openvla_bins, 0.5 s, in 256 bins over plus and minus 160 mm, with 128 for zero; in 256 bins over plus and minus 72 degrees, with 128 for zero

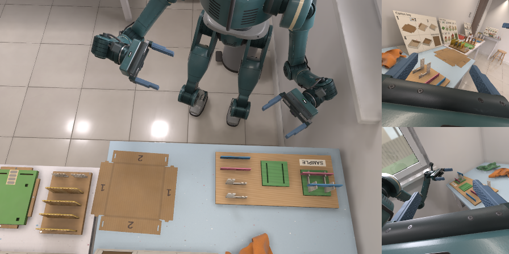R -88 -179 902, 93 37 -8, -37 90 -20, 110. L 284 -20 953, -84 52 -15, -54 -76 35, 110. Base. Camera 1874, 0 -39 -92

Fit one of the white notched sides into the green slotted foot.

128 128 128 128 128 128 255 128 128 128 128 128 128 255 139 118 124
